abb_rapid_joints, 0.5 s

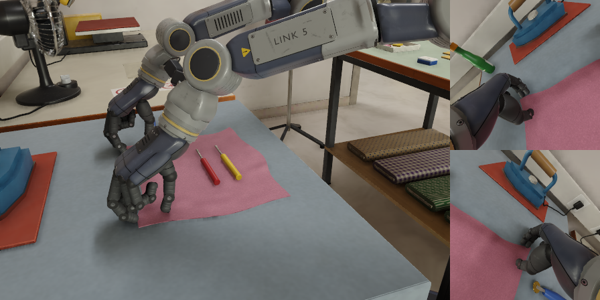R joints 29 49 -58 40 39 -39 4, 670 -274 15, 0 0 -100, 100 4 0, 34, tips 15 22 125, 24 71 126, 7 70 125, -10 40 66, -22 39 60. L joints -23 55 -17 18 -12 -42 46, 666 -29 15, 0 0 -100, -100 -4 0, 34, tips 14 -22 124, 23 -71 126, 7 -72 125, -10 -40 66, -22 -39 59. Torso joints 724. Camera 675 456 346, -24 -86 -45, -96 29 -4
T_ROB_R: MoveAbsJ [29.0,49.5,-58.4,39.5,39.4,-38.7,4.0], vmax, fine, tool0;
T_ROB_R: g_MoveTo 33.8;
T_ROB_R: Set_thumb [14.6,21.9,124.6];
T_ROB_R: Set_index [23.7,71.1,125.7];
T_ROB_R: Set_middle [6.6,70.3,125.1];
T_ROB_R: Set_ring [-10.0,40.1,66.3];
T_ROB_R: Set_little [-21.6,38.9,59.5];
T_ROB_L: MoveAbsJ [-22.6,54.8,-17.4,17.8,-11.8,-42.1,45.5], vmax, fine, tool0;
T_ROB_L: g_MoveTo 34.3;
T_ROB_L: Set_thumb [13.9,-22.1,124.4];
T_ROB_L: Set_index [23.4,-71.3,125.6];
T_ROB_L: Set_middle [6.5,-71.7,125.4];
T_ROB_L: Set_ring [-9.6,-40.4,66.4];
T_ROB_L: Set_little [-21.5,-39.2,59.4];
Set_torso [724.5];

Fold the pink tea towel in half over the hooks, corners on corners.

T_ROB_R: MoveAbsJ [30.0,48.5,-58.7,40.9,38.5,-38.8,4.4], vmax, fine, tool0;
T_ROB_R: g_MoveTo 16.9;
T_ROB_R: Set_thumb [15.4,30.2,124.8];
T_ROB_R: Set_index [23.6,60.1,125.7];
T_ROB_R: Set_middle [6.6,62.0,125.2];
T_ROB_R: Set_ring [-10.1,40.1,66.4];
T_ROB_R: Set_little [-21.3,38.9,59.5];
T_ROB_L: MoveAbsJ [-22.3,53.1,-17.5,20.1,-12.0,-42.8,45.7], vmax, fine, tool0;
T_ROB_L: g_MoveTo 18.1;
T_ROB_L: Set_thumb [14.8,-29.8,124.6];
T_ROB_L: Set_index [23.5,-60.5,125.7];
T_ROB_L: Set_middle [6.5,-62.6,125.4];
T_ROB_L: Set_ring [-9.6,-40.5,66.6];
T_ROB_L: Set_little [-21.4,-39.2,59.5];
